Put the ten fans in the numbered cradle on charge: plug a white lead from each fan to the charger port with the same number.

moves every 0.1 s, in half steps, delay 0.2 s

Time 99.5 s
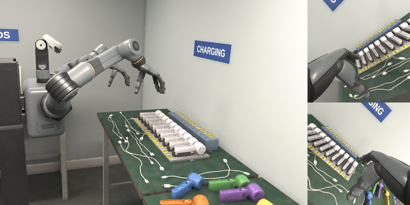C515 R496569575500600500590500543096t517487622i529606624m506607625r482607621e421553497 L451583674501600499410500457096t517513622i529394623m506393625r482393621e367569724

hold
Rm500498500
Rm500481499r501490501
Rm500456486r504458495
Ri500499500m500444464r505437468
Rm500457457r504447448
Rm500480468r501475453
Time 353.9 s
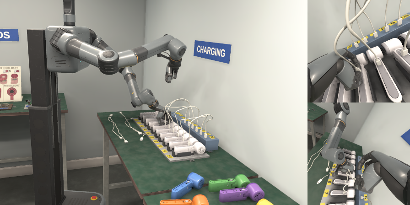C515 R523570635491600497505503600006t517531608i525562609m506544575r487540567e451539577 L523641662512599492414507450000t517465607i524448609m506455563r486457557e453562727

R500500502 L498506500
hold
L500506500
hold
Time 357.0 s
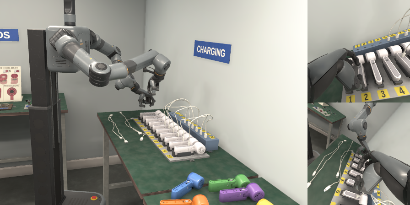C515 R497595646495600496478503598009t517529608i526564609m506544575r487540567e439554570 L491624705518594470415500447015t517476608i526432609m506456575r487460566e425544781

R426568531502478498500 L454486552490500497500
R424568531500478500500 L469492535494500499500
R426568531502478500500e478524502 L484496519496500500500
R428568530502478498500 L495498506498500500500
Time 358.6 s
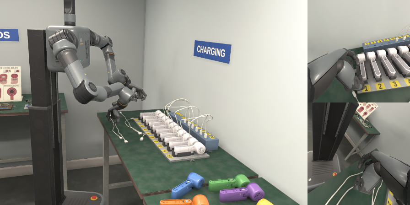C515 R445643667500600499432501574009t517529608i526564609m506544575r487540567e423575577 L480620718521591463416497447016t517476608i526432609m506456575r487460566e411531789

R500500500
R500510496500494500500
R499524490500488500500 L500500498
R501536486500486500500
R501544486500488500500
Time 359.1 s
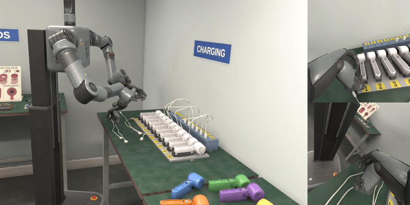C515 R445645667500600499430501571009t517529608i526564609m506544575r487540567e423575577 L480620718521591463416497446016t517476608i526432609m506456575r487460566e411531789

R499542492500492500500
R498534496
R500524498500498498500
R500516498
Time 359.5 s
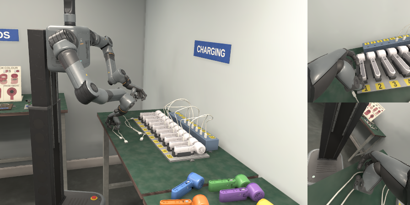C515 R445654664500600499425501566009t517529608i526564609m506544575r487540567e424576580 L480620717521591463416497446016t517476608i526432609m506456575r487460566e412531789

hold
hold
R500504498t500502500i500499500
R502504498t500505500i500495500
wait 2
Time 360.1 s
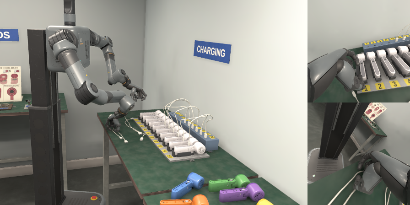C515 R445656664501600499424501565008t517529607i525564609m506544575r487540567e424577581 L480620717521591463416497447016t517476608i526432609m506456575r487460566e412531789

Ri500496501
Ri500496501
Rt500502501i500496501
Rt500503500i500495500
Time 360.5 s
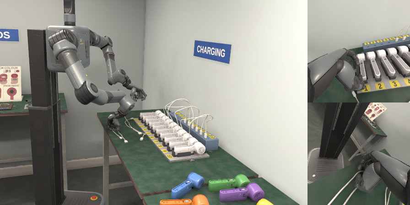C515 R445656664501600499424501565000t518534607i525557609m506544575r487540567e424577581 L480620717521591463416497447016t517476608i526432609m506456575r487460566e412531789

Rt500504500i500495500
Rt500504500i500495500
Ri500496500
R500494498498502502500t500503500i500496499
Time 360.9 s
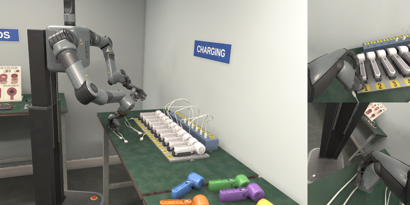C515 R445656664501600499424501565000t518537607i524552608m506544575r487540567e424577581 L480620717521591463416497447016t517476608i526432609m506456575r487460566e412531789

R504472500496508502500t500504500i500495499
R508442503492514505500t500505500
R514418505491518507500t500502498i500498498 L500500500
R523404508491520507500t501509495i499491494m500500498r500500498
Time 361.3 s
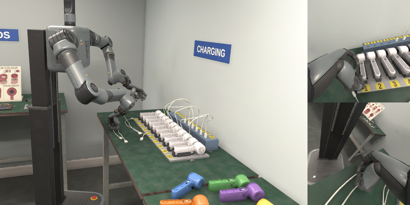C515 R446650664499600496428502569000t517538609i524550610m506544575r487540567e424575579 L480620717521591463416497447016t517476608i526432609m506456575r487460566e412531789

R531402509491518507500t502515491i499486489m500500497r500500497
R535404509491516507500t503518490i499484488
R539406511491516507500m500500497r500500497
R541406510493514507500m500500497r500500497
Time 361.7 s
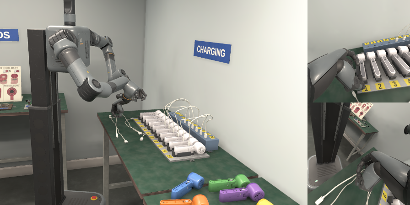C515 R450632666494599490437504577000t517538608i524550609m506544573r487540565e428572578 L480620717521591463416497447016t517476608i526432609m506456575r487460566e412531789

R541408510495512506500m500500497
R543408510495512506500m500500497r500500497
R543410512493514507500m500500497
R541410514493514507500m500500497r500500497
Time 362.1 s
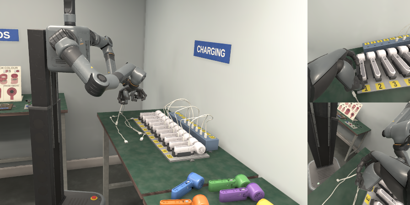C515 R459611668488598486445505584000t517539608i524550609m506544570r487540561e436566580 L480620718521591463416497446016t517476608i526432609m506456575r487460566e412531789

R540408517493516507500m500500497r500501498
R536406519493520509500m500500497r500501498
R526410522491524513500
R512418525489526515500m500501498r500501499 L496504496
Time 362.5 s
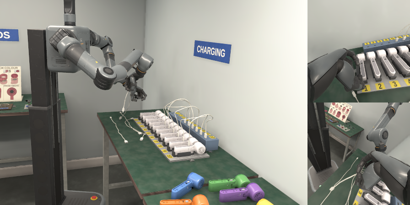C515 R469588672480596482457508590000t517539608i524550609m506544565r487541558e446556586 L480621718521591463416497446016t517476608i526432609m506456575r487460566e412531789

R496434528489528515500 L487512487
R486448529491528515500r500501499 L476524474
R482454524493524513500r500501499 L460538461
R483454518495520510500 L452548452
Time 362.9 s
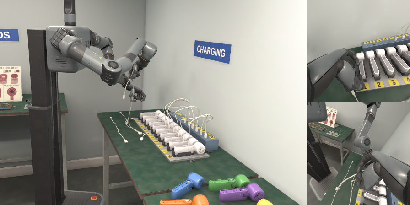C515 R469573678466592481475511596000t517539608i524550609m506545563r487542557e451551590 L478623715521591463416497446016t517476608i526432609m506456575r487460566e412535788

R489454513497516508500 L454546452500500498500e504562480
R495460506499512508500 L462538461
R498470504 L474526474
R500484502500502502500 L485514485
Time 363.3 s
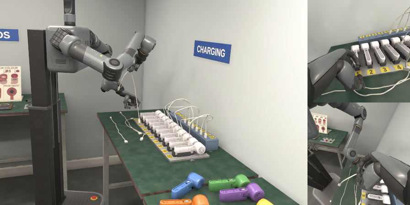C515 R466564681458589483486512598000t517539608i524550609m506545563r486543556e452549591 L469632706521590463416498446016t517476608i526432609m506456575r487460566e412545786

R500494500 L493506493
hold
hold
hold
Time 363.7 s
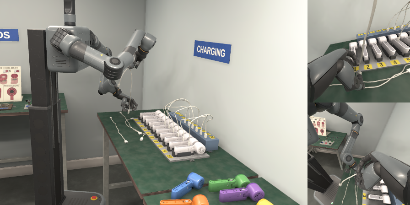C515 R466561681456588484488512598000t517539608i524550609m506545563r486543556e453548592 L466635703521590463416498446016t517476608i526432609m506456575r487460566e412550783

hold
hold
hold
hold
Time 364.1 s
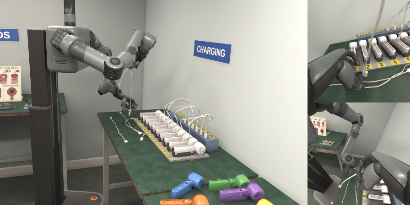C515 R466561681456588484488512598000t517539608i524550609m506545563r486543556e453548592 L466635703521590463416498446016t517476608i526432609m506456575r487460566e412550783

hold
hold
hold
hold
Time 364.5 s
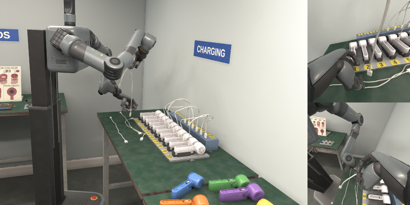C515 R466561681456588484488512598000t517539608i524550609m506545563r486543556e453548592 L466635703521590463416498446016t517476608i526432609m506456575r487460566e412550783

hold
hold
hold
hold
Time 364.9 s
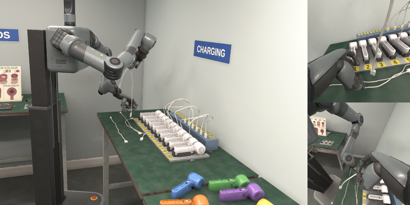C515 R466561681456588484488512598000t517539608i524550609m506545563r486543556e453548592 L466635703521590463416498446016t517476608i526432609m506456575r487460566e412550783

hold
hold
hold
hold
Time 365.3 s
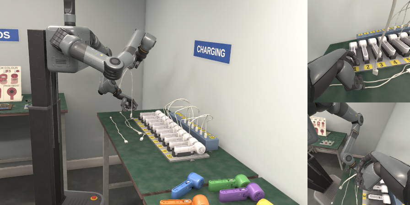C515 R466561681456588484488512598000t517539608i524550609m506545563r486543556e453548592 L466635703521590463416498446016t517476608i526432609m506456575r487460566e412550783

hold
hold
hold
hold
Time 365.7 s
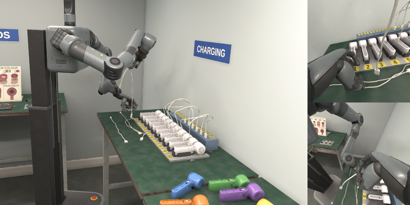C515 R466561681456588484488512598000t517539608i524550609m506545563r486543556e453548592 L466635703521590463416498446016t517476608i526432609m506456575r487460566e412550783

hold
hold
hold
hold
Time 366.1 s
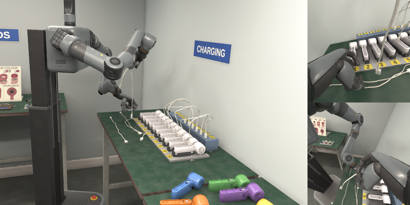C515 R466561681456588484488512598000t517539608i524550609m506545563r486543556e453548592 L466635703521590463416498446016t517476608i526432609m506456575r487460566e412550783

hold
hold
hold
L503502494500504500500
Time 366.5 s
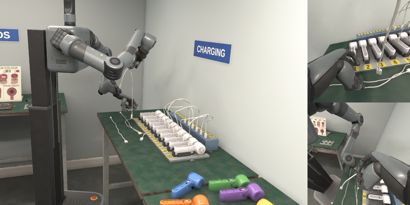C515 R466561681456588484488512598000t517539608i524550609m506545563r486543556e453548592 L466635703521590463416498446016t517476608i526432609m506456575r487460566e412550783

L507506485498512500500
L512510475498520500500
L515512469496524502500
L515514471496524502500
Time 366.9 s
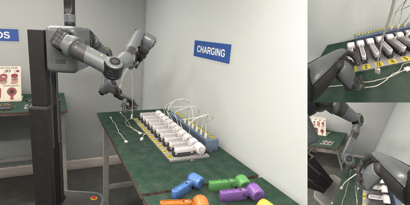C515 R466561681456588484488512598000t517539608i524550609m506545563r486543556e453548592 L468636700518590460411497454016t517476608i526432609m506456575r487460566e413551783

L514512475498522500500
R498498500 L508508481498516500500
L505504488498510500500
hold
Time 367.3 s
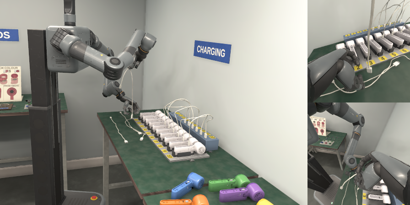C515 R466561681456588484488512598000t517539608i524550609m506545563r486543556e453548592 L470638694511589456405496468016t517476608i526432609m506456575r487460566e416551781

R500500500
hold
hold
L504502480500506500500t500497500i500503500e517504490
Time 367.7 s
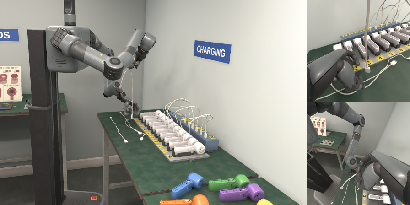C515 R466561681456588484488512598000t517539608i524550609m506545563r486543556e453548592 L470639694510589456405496470016t517476608i526432609m506456575r487460566e417551781

L507504461498512502500t500495500i499505500
L507502465498514502500
L502500482498514500500i499505500
L501498492t500498500i499505500
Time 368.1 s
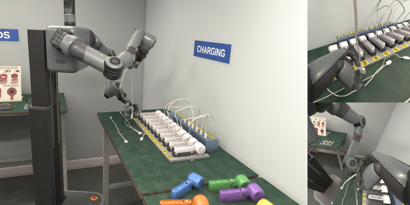C515 R466561681456588484488512598000t517539608i524550609m506545563r486543556e453548592 L471639688506589455403495477010t517472608i526436609m506456575r487460566e420553779

Li499505500
L500500500t500498500i500505500
Lt500497500i500505500
Lt500497500i500505500
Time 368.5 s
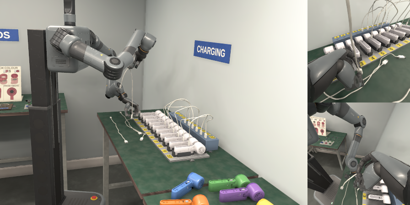C515 R466561681456588484488512598000t517539608i524550609m506545563r486543556e453548592 L471639687505588454402495480004t517470608i525442609m506456575r487460566e420553779

Lt500496500i500505500
Lt500496500i500505500
Lt500498498i500502498
Lt501492495i499507494m500500498r500499498
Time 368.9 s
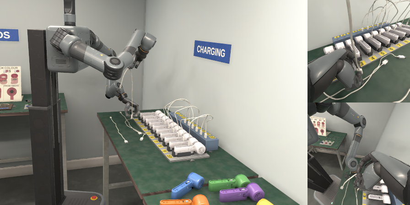C515 R466561681456588484488512598000t517539608i524550609m506545563r486543556e453548592 L472639687505588454402495480000t517467608i524447610m506456575r487460566e420553779

R500500498 Lt502486492i499512491m500500497r500500497
R507502485500502498500 L511488487500496500500t503485492i499513491
R515506471501506494500 L525472470502488500500t503484493i499514491m500500497r500500497
R530512449503508490500 L544458452504482500500m500500497r500500497
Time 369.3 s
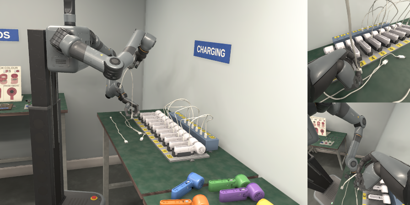C515 R466561680457589484488512599000t517539608i524550609m506545563r486543556e453548591 L472638686505588454402495479000t516466607i524447608m506456572r487460564e421553778

R540516430505510488500 L559448443504476500500m500500497e554520455
R548520424505512486500 L576448447504474500500i499515490m500500497r500500497e562516448
R550520425503514484500 L585454458504476500500e558512447
R554520433503514484500 L593466482504480500500t503485492m500500497r500499497e547502458
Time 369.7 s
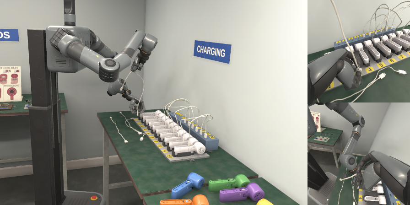C515 R474565667464593490497510599000t517539608i524550609m506545563r486543556e448550580 L485628676513589457407496463000t517466608i524447609m506456569r487460561e431557770

R559520441503512484500 L599478505502486500500e538492471
R566520450503512484500 L600490523502490500500m500500497r500499498e530486479
R573522460503512484500 L603498529502492500500e527486482
R578520479501512484500 L603504529500494498500e526488480
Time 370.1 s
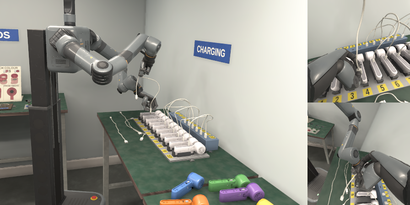C515 R486569655473596494506508599000t517539608i524550609m506545563r486543556e443550573 L503623674517590460412496454000t516466608i524447609m506456566r487459558e439557763

R582520499501512486500 L605506525500494498500m500499498r500499499e528492473
R580518515501510488500 L602506521e531494465
R574518524501508488500 L602508519500496500500e532496457
R562516525499506490500 L592512516500496500500e530500453
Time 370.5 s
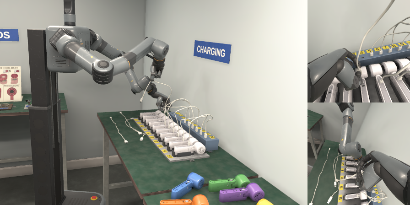C515 R503573652483599498516505599000t517539608i524550609m506545563r486543556e444549573 L526624680519590462414497449000t516466608i524447609m506456564r487458557e445554758

R550518520499506492500 L581514509e526504450
R537520515501506492500 L563522505502498498500e520508452
R527520510 L543528504
R515518507500502496500 L522526502
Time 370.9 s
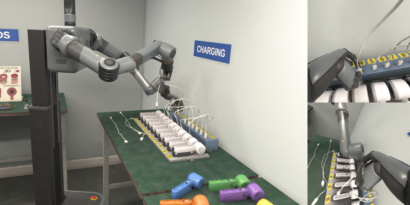C515 R516577656489599498521504598000t517539608i524550609m506545563r486543556e449548581 L546627683519590462415496448000t516466608i524447609m506455563r486458556e451554748

R508514503 L508520501500498500500
R502508502 L500514502
hold
L500500500
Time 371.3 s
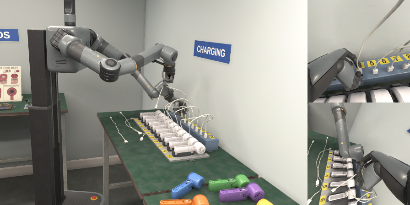C515 R520581657492600498522504597000t517539608i524550609m506545563r486543556e450549584 L550633683520591463415497447000t516466608i524447609m506455563r486458556e453556741

hold
hold
hold
L500504500500500498500
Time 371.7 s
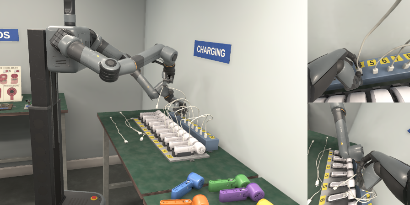C515 R520581657492600498522504597000t517539608i524550609m506545563r486543556e450549584 L550633683520591463415497447000t516466608i524447609m506455563r486458556e453556741

L502508500498498498500
L502510500498496498500
L500508500498498498500
L500508500
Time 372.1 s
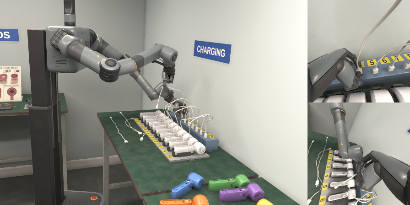C515 R520581657492600498522504597000t517539608i524550609m506545563r486543556e450549584 L551634683521590462416497446000t516466608i524447609m506455563r486458556e453557741

L500508500
L500510498
L500512500
L498510500
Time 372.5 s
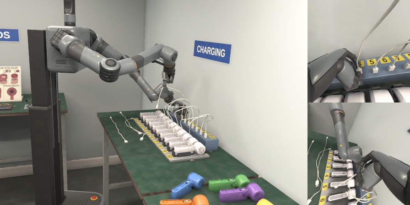C515 R520581657492600498522504597000t517539608i524550609m506545563r486543556e450549584 L551636683522590462416497446000t516466608i524447609m506455563r486458556e452559739

hold
hold
hold
L498512500500498500500
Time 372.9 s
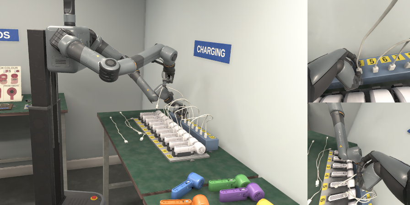C515 R520581657492600498522504597000t517539608i524550609m506545563r486543556e450549584 L551636683522590462416497446000t516466608i524447609m506455563r486458556e452559739

L498518500498498500500t504484492
L498522498
L498522498500500500500
L498520498
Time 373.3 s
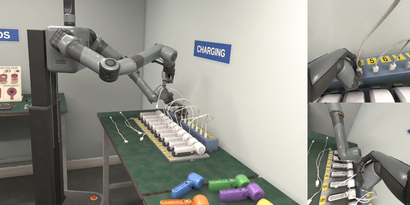C515 R519581657492600498522504597000t517539608i524550609m506545563r486543556e450549584 L551638683523589461417497445000t517466607i524447609m506455563r486458556e452560738

L498524498
hold
L498522498
L498516498
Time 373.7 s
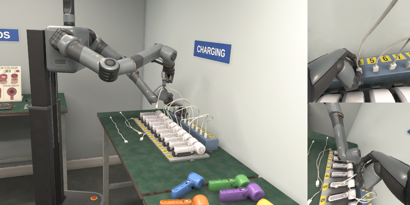C515 R519581657492600498522504597000t517539608i524550609m506545563r486543556e450549584 L551638683524589461416498445000t517466607i524447609m506455563r486458556e451561737

L498510498
L500508498
hold
hold
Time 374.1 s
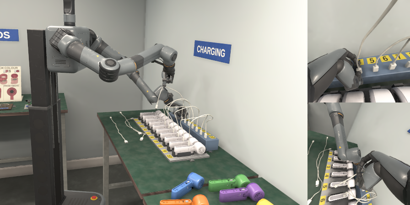C515 R520581657492600498522504597000t517539608i524550609m506545563r486543556e450549584 L551638683523589461417498445000t517466607i524447609m506455563r486458556e451561738

L500504498t501492496i499508495
L500500498t500500499i500501500
Lt500501500i500499500
L498498502t500502500i500498500
